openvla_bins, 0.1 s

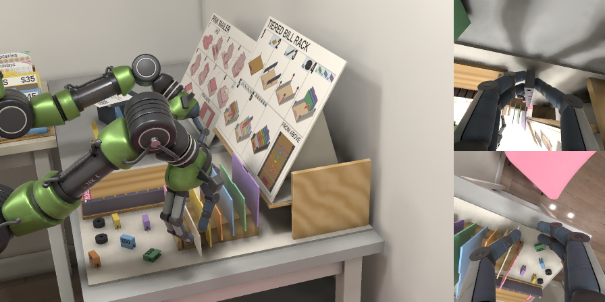R -59 136 1148, 5 91 41, -70 33 -64, 26, tips 0 -22 145, 12 21 146, -12 21 146. L -88 -1 1618, 23 95 -19, 92 -15 35, 7, tips 0 13 144, 12 -11 146, -12 -11 146. Base. Camera 691, -5 -91 -41

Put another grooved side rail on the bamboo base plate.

128 128 128 128 128 128 52 128 128 128 128 128 128 128 128 128 128 125 127 128 128 128 0 128 128 128 128 128 128 128 128 128 128 128 128
